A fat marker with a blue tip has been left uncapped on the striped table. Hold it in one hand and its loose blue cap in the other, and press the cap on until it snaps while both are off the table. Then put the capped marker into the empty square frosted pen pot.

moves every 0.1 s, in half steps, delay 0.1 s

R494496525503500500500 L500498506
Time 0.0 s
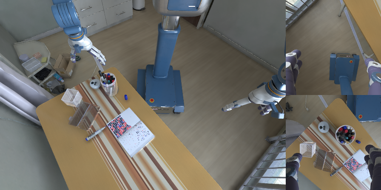C560 R435629373498600506600502499126t500425646i512574647m488574647e416552451 L605628310500600500400500502126t500575645i512426647m488426647e606528386

hold
hold
hold
hold
L499496507
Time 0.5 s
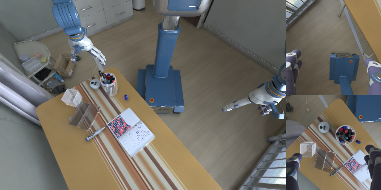C560 R436628373498600507600502499126t500425646i512574647m488574647e417548450 L605628310500600501400500502126t500575645i512426647m488426647e606528386

hold
R493496527
hold
hold
hold
hold
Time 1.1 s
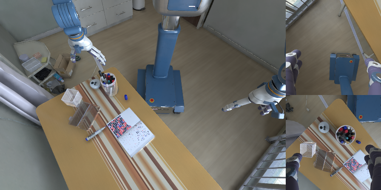C560 R435628373498600507600502499126t500425646i512574647m488574647e417548450 L605627310500600500400500502126t500575645i512426647m488426647e606528386

hold
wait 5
R492494525500500500500t500501500i500499500m500499500 Lt500499500i500501500m500501500
R476486516499496507500t500512500i500488500m500488500 Lt500488500i500512500m500512500
R458478503496490516500
R445468490492482523500t500511499i500489499m500489499 Lt500489500i500511500m500511500
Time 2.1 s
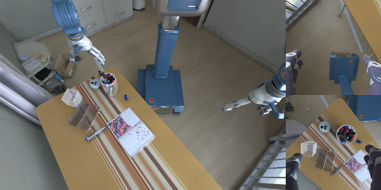C560 R435627372498600507600502499126t500426646i512573647m488573647e418547449 L605627310500600500400500502126t500574646i512427647m488427647e606528386

R441460480490478530500t500507499i500490499m500490499 Lt500492499i500511499m500511499
R432450466490472535500t500506500i500489500m500489500 L499496507t500494500i500511500m500511500
R429442455490466541500t500506500i500488500m500488500 L499494507500500503500t500494500i500511500m500511500
R436434445492462542500t500506500i500488499m500488499 L497494506t500494500i500512499m500512499
R443432441494458542500t500507500i500488495m500488495 L497492506500500506500t500493500i500512496m500512496
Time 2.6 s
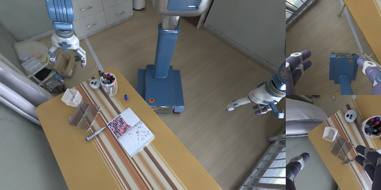C560 R417616360468594493592533521093t500442646i512552647m488552647e424532444 L604627310499600501400499502093t500558646i512447647m488447647e606528386

R455432438497456542500t500508500i500488490m500488490 L493488507501502507500t500492500i500512491m500512491
R463434435499456541500t500509500i500487485m500487485 L490486507501502507500t500492500i500514485m500514485
R474438435501458538500t500509497i500489489m500489489 L486484509501502510500t500491497i500511488m500511488
R483438432504456538500t500509493i500495493m500495493 L482482510503502514500t500491493i500509492m500509492
R494442432506454540500t500509490i500497498m500497498 L475482511503504517500t500491490i500503497m500503497
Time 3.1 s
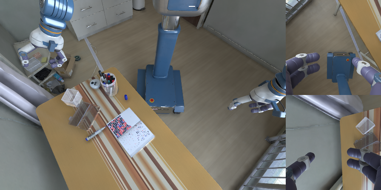C560 R406598339442577474559563551061t500454645i512532633m488532633e436518434 L602624310493600502400493503061t500547645i512468633m488468633e607527387

R500446432507454538500t500513486i500497499m500497499 L470482513503504520500t500488486i500503499m500503499
R507452434509454537500t500511490 L467482513504504521500t500489490
R513458436510454535500t500506498 L466484514504504521500t500493497
R518462436510454535500t500502503i500494498m500494498 L465486516504504521500t500499504i500505499m500505499
R523466438513454535500t500497501i500499500m500499500 L463486514504504524500t500503502i500500501m500500501
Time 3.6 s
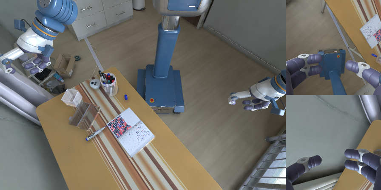C560 R407584318434558452509569572041t500470631i512528631m488528631e447513424 L594620312476597505403476506040t500530631i512473630m488473630e608526387

R528474441513456535500t500500497 L463488514504502524500t500500497i500499500m500499500
R532480442514456537500t500501496i500502501m500502501 L463488517506504523500t500498496
R537486446516456535500 L462490518506504523500i500499500m500499500
R537490452517456534500t500503499i500499500m500499500 L460492517506504523500t500498499
R540496452518454535500t500501500i500501500m500501500 L460492517506504523500
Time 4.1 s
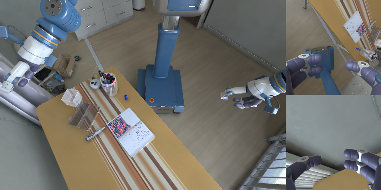C560 R416578299441545433458554573039t500470630i512527630m488527630e456512416 L583617314457590510410457508040t500530630i512473630m488473630e609527387

R540502458518456535500t500501500 L463492517506504523500
R544510459518456535500i500501500m500501500 L462492518507504524500
R544514465518458535500 L462494518506504523500
R542520469518458535500 L460494520506504523500
R542526474520456537500 L460494523507502524500
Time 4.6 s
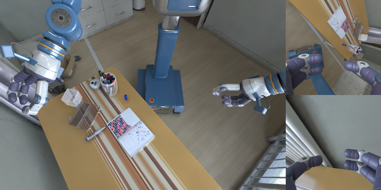C560 R428579285458542420418521554039t500472629i512527630m488527630e461514409 L573614316441579516421439509039t500529630i512473631m488473631e608531385

R542532480521456535500 L462494521507502524500
R542536483521458535500 L460496520506504523500
R538542490520460534500 L462496521506504523500
R537548494520458534500 L462496521507504524500
R534552500520456534500 L460496523509504523500
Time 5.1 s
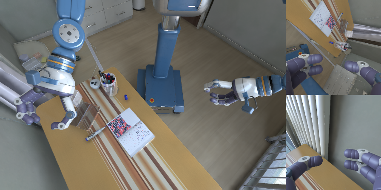C560 R440587277476548415403483518039t500472629i512527630m488527630e465519402 L562612318426564521436424509039t500529630i512473631m488473631e606534383

R531554503520456534500 L460498523507504521500
R527554507520458534500 L460498523509502523500
R523556511520458534500 L462498524509502523500
R518558516521458532500 L463496526509504523500
R517560517523456534500 L460496526509504523500
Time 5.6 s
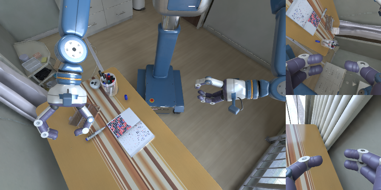C560 R449600274492559420415454474039t500472629i512527630m488527630e466525397 L551609320416547526453412507039t500529630i512473631m488473631e603540381

R511556520521456532500 L462498524509502523500
R507558524521456532500 L463498526509502523500
R503560531524456532500 L463498528511504523500
R499556533526458531500 L465498527510504521500
R494558537526458531500 L463498528510502521500
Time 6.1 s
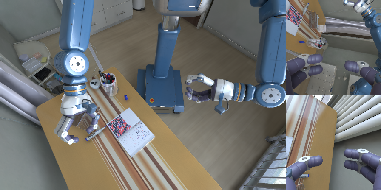C560 R453617279502575433451443434039t500472629i512527630m488527630e467532392 L540606322409528531472404505039t500529630i512473631m488473631e599547379

R493560541526458531500 L465498530511502523500
R489562548528458528500 L470500530511502520500
R486562554531458528500 L475498528511502517500
R483562559533458527500 L479498527511502514500
R480564565534456525500 L484500527511502511500
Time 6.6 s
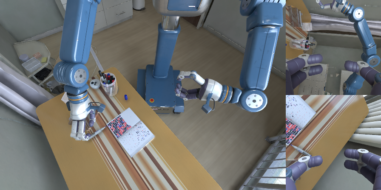C560 R451632287502588452493453412039t500472629i512527630m488527630e467540388 L532603324407511534489401502039t500529630i512473631m488473631e595554378

R477562571535456524500 L490504527511502508500
R476558575534460523500 L494506525508500506500
R477554574534464520500 L496508524510500504500
R480546568531470517500 L497508525
R485536561527476513500 L500512525510500501500
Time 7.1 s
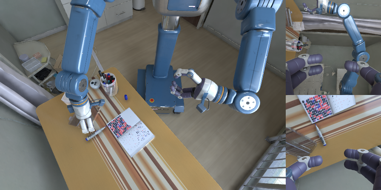C560 R443647301493598480540484410039t500472629i512527630m488527630e467549386 L527600325407501537499400501039t500529630i512473631m488473631e593557378

R492528554521482507500
R499522544516490504500
R504516535
R507512533
hold
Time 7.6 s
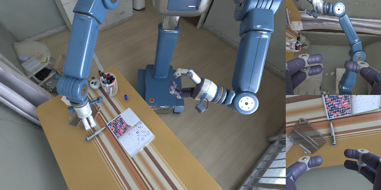C560 R440651306488599491554499416039t500472629i512527630m488527630e467553385 L527599325407500537500400500039t500529630i512473631m488473631e593558378

hold
hold
hold
R506510531 L504512527
L504512530
hold
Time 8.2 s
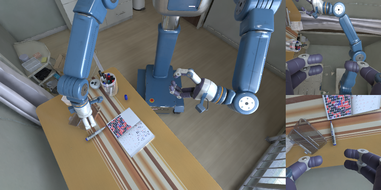C560 R440651307488599491554499416039t500472629i512527630m488527630e467552385 L527599325407500537500400500039t500529630i512473631m488473631e593557378

hold
hold
hold
R506516528e513566487 L503520523e504576493
R506528528e513576487 L503530523507500499500e504588493
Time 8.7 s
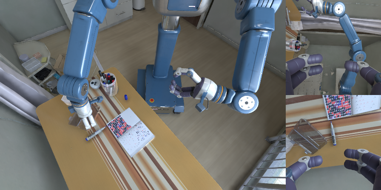C560 R440651307488599491554499416039t500472629i512527630m488527630e467552385 L527599325407500537500400500039t500529630i512473631m488473631e593557378

R504540527503502500500e511590486 L503542523e507598493
R504550524e513600487 L503554523e507608493
R504556524e513610484 L503560523e507616493
R503552523e514608486 L503556520e507614493
R503544523e513602487 L504548521e507608493
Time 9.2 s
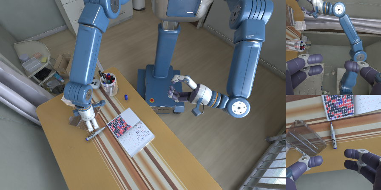C560 R440662307488599491553499415039t500472629i512527630m488527630e467561385 L527610325407500537500400500039t500529630i512473631m488473631e593566378

R503546523503500500500e513602487 L503550523e506608494
R503544523e513600487 L503550523506500500500e506606494
R504540521e513598487 L501546521e506602494
R503544520e513602487 L501550521e506606494
R503542520e511598489 L501546521e506602494
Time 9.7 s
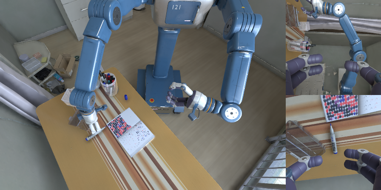C560 R440672307488599491553499415039t500472629i512527630m488527630e467572385 L527620325407500537500400500039t500529630i512473631m488473631e593577378

R503540520e511596489 L504544521e507600496
R503540520e511598489 L504546521504500499500e507602496
R501540518500500500500e511598489 L503546520e507602496
R500542517e511598489 L501546518e506604494
R499538516e511598489 L501544518e506602494
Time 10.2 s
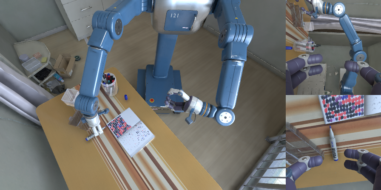C560 R440681307488599491554499416039t500472629i512527630m488527630e467582384 L527630325407500537500400501039t500529630i512473631m488473631e593588378

R501538516e513598487 L503544520e506602494
R501532516e511592489 L503538520e506596494
R501522516e511586489 L501528518e504588496
R499508513 L501514518
L501506518
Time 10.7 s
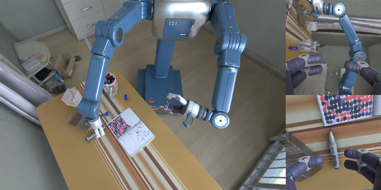C560 R440691307488599491554499416039t500472629i512527630m488527630e467592385 L527639325407500537500400500039t500529630i512473631m488473631e593598378

R500498514
hold
hold
R500516514501502501500t500505500i500495500m500495500
R500536514501504504500
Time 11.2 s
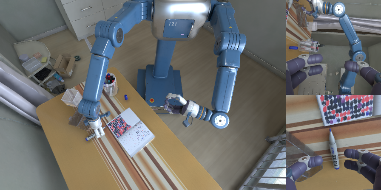C560 R440691307488599491554499416039t500472629i512527630m488527630e467593385 L527639325407500537500400500039t500529630i512473631m488473631e593598378

R499554516503504506500t500505500i500495500m500495500
R499560516503502506500t500498500i500499500m500499500
R499546516503502503500t500501499i500498499m500498499
R500528517t500501500i500499500m500499500
R500510520t500502499i500497499m500497499
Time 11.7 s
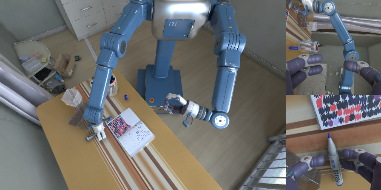C560 R439704306485599493552502414030t500475629i512522630m488522630e469605383 L527639325407500537500400500039t500529630i512473631m488473631e593598378

Rt500502501i500499501m500499501
R504500524t500502499i500498500m500498500
Rt500501501i500501501m500501501
hold
R504504527
Rt500505500i500495500m500495500
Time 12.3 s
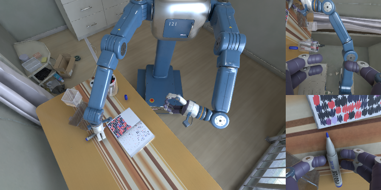C560 R439705306485599493552502414026t500478630i512521631m488521631e469607382 L527639325407500537500400500039t500529630i512473631m488473631e593598378

hold
Rm500495500
Rt500503500i500495500m500495500
Rt500499500i500495500m500498500
Rt500498500m500500499
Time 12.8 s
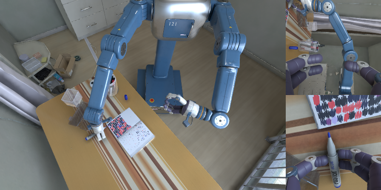C560 R439705306485599493552502414016t500482630i512516630m488516631e469607382 L527639325407500537500400500039t500529630i512473631m488473631e593598378

Rt500500499i500500499m500499499
Rt500504498i500500499m500497499
Rt500506497i500499499m500495499
Rt500506497i500497499m500495498
R506500525i500496499m500495498 Lt500499500
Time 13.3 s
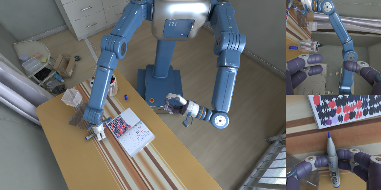C560 R438705306485599493552502414014t500483629i512514630m488514630e469607382 L527639325407500537500400500039t500529630i512473631m488473631e593598378

R506488525503496500500t500505498 Lt500498499i500502499m500502499
R507470524501490501500m500495498 Lt500497500i500503500m500503500
R520446523499478501500i500496498 Lt500498499i500502499m500502499
R540430528500464500500t500506498 Lt500500501i500501500m500501500
R558430538503448500500 Lt500499500i500501500m500501500
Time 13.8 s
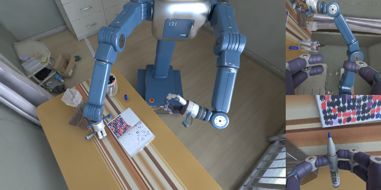C560 R441696307485598489562501422014t500483629i512513630m488514630e469598383 L527639325407500537500400500034t500526629i512475630m488475630e593598378

R569430541501434501500 Lt500500501
R574428537500426500500 Lt500499499
R575428535501422499500 Lt500499500
R575430535503422500500
R578430535501422501500
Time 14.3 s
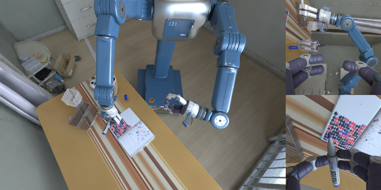C560 R461678315494598483597501475013t500483629i512513630m488514630e471571391 L527639326407500537500400500033t500526629i512476630m488476630e593598378

R575432535501424499500
R576430534501422499500
R576432534501424499500
R581432535501422499500
R582434534501422499500 L503504514503498500500
